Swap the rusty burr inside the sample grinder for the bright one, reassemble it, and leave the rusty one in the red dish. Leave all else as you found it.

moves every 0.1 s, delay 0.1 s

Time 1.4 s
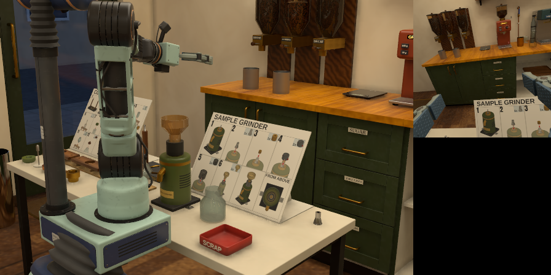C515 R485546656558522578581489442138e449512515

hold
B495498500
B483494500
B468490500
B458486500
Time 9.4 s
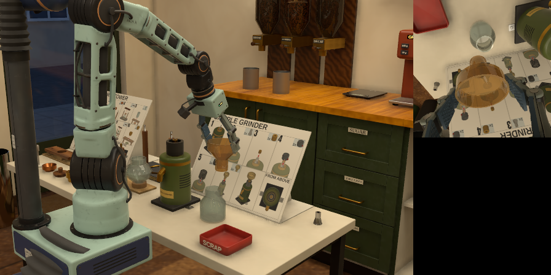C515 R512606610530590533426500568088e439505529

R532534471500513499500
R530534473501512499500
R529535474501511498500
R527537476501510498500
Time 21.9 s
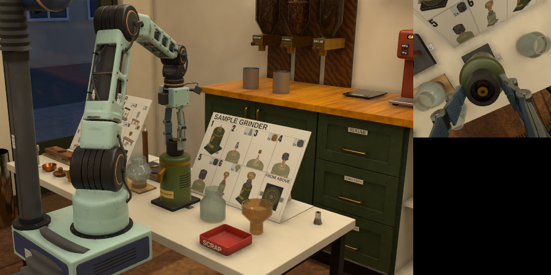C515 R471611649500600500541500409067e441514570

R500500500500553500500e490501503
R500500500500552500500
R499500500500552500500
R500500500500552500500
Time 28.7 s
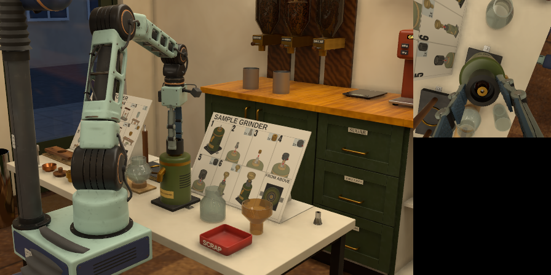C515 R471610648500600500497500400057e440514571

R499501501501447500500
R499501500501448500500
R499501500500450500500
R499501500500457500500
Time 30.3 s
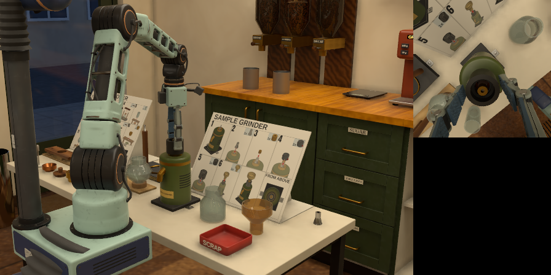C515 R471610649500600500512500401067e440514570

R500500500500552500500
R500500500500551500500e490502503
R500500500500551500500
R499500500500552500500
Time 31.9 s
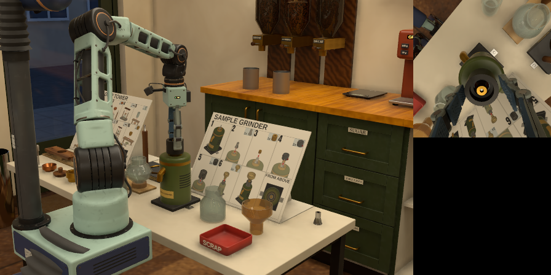C515 R471610648500600500492500600067e424518577

R499500500500552500500
R500501500500552500500
R501500500500552500500
R500500500500552500500e484511509
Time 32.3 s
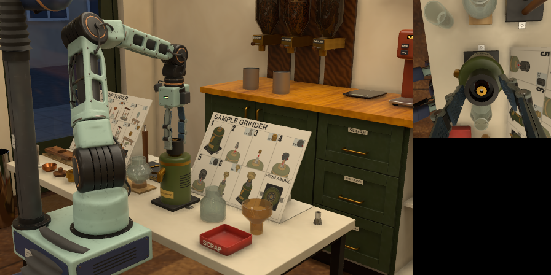C515 R471610648500600500566500575067e418522581

R500500500500551500500
R500500500500551500500
R500500500500552500500
R499500500500552500500e484515512
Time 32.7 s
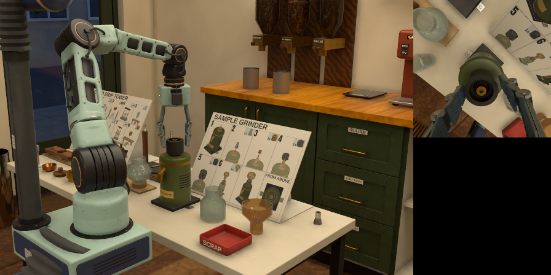C515 R471610648500600500600500507067e411527585

R500500500500551500500
R500501501500542500500
R500501500500532500500
R500500500500517500500
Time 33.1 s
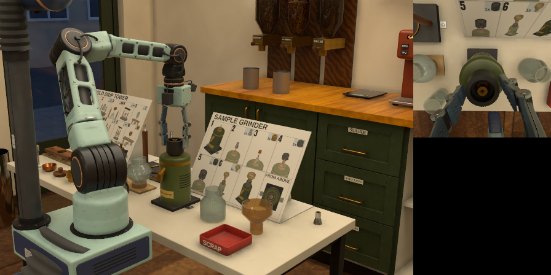C515 R471610649501600500583499445067e406533589

hold
hold
R500501500500500500482
hold
hold
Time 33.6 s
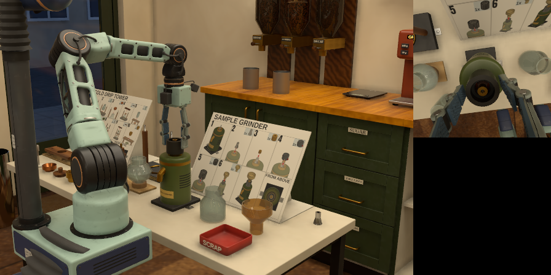C515 R471610649500600500581500441065e406533590

hold
R500500500
hold
hold
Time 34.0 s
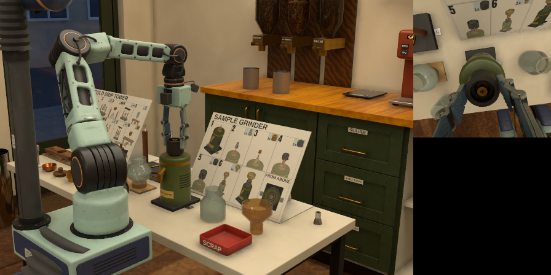C515 R471610648501600500581500441057e406533590

hold
R500500500500487500500
R500500500500473500500
R500500500500461500500e508490492
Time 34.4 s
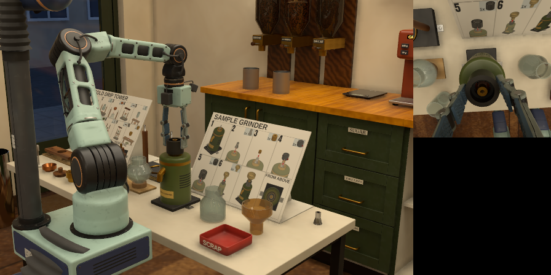C515 R471610649501600500591500458057e407531588

R500500500500453500500
R500500500500450500500
R500500499500448500500
R501500499500448499500
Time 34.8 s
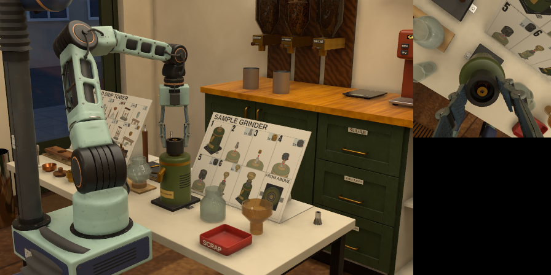C515 R471610649500600500595500532057e413525584

R501500500500448499500e513490491
R501500500500448499500
R501500500500448499500
R501500500500448500500
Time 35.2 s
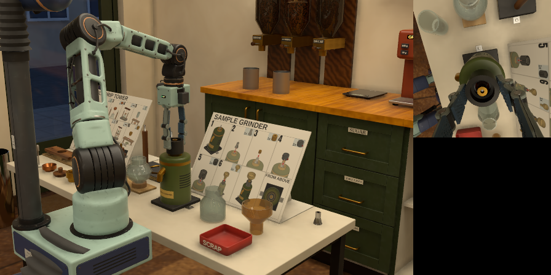C515 R470610648500600500544500590057e419521580

R501500500500448500500e512492493
R502500500500449500500
R502500500500448500500
R502500501500448500500
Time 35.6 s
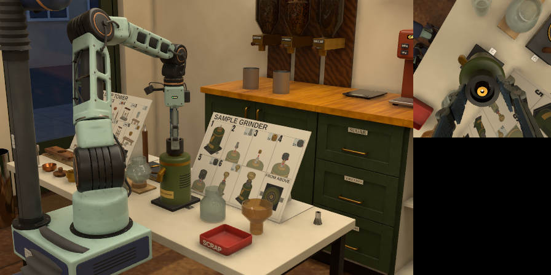C515 R470610648500600500467500595057e425518576

R501500501500448499500
R501500501500448499500e509497496
R501500501500448500500
R501500502500448500500
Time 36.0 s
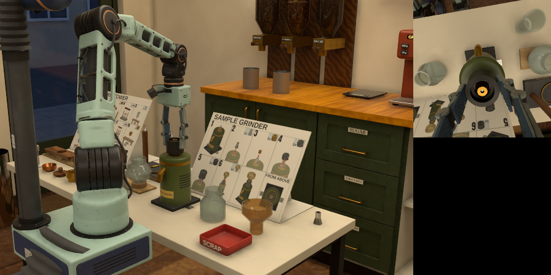C515 R471610648500600500410500543057e430516574

R501500502500449499500
R501500502500448499500
R500500502500448499500e506499498
R500500502500448499500
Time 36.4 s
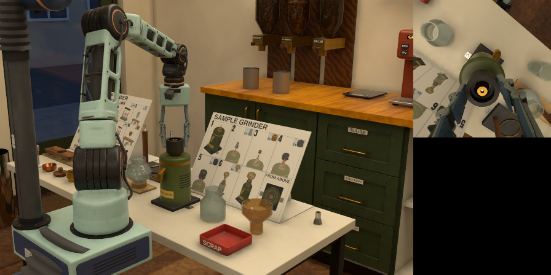C515 R471610648500600500406500466057e434515572

R500500502500448499500
R500500502501448500500
R499500501501448500500
R499500501501449500500e504499497
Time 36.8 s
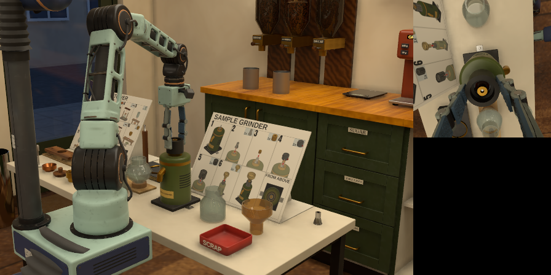C515 R471610648500600500458500409057e438514571

R499500501501449500500
R499500501500448500500
R499500501500448500500
R499500500500448500500
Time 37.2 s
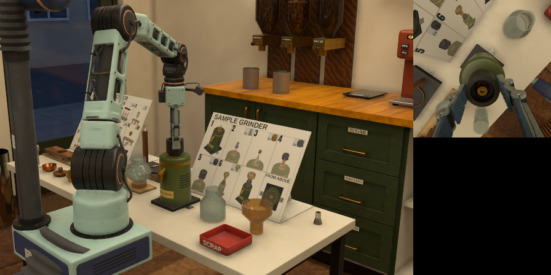C515 R471610648501600500535500406057e441514570

R499500500500449500500
R499500500500458500500
R500500500500468500500
R500497500500482500500
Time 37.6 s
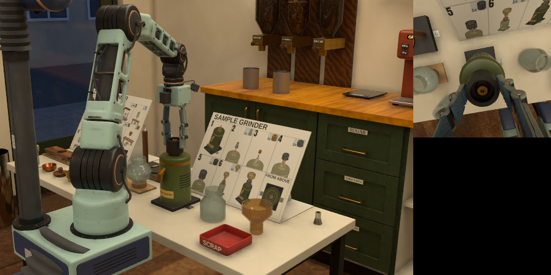C515 R471610649501600500584499446057e443514569

R500494499
hold
hold
R500500500
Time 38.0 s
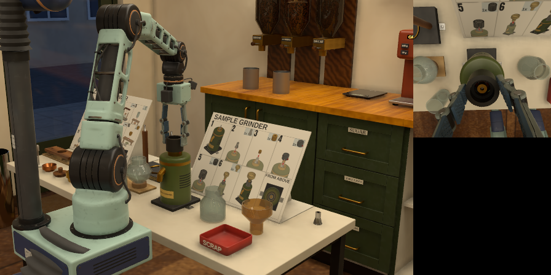C515 R471608648501600500587499451057e444513568

hold
R500498500
R500493500
R500485500500503500500
R500474500500511501500
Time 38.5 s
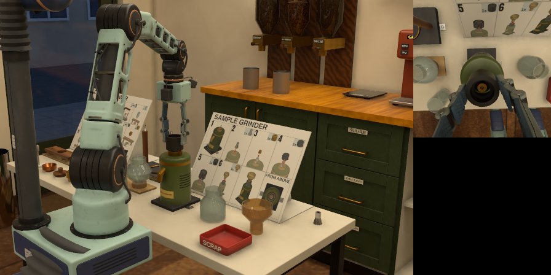C515 R471605648501600500586499449057e443513567

R500467499500520501500e494497495
R501470489500530500500
R501480478500538500500
R502493469500543500500
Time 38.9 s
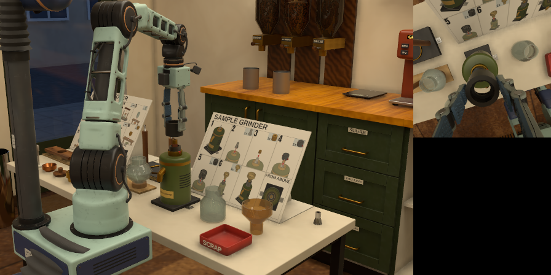C515 R471593644501600501556500417057e441510561

R502506465499545501500
R502516466499546501500
R503521467499548500500
R503525470499548500500
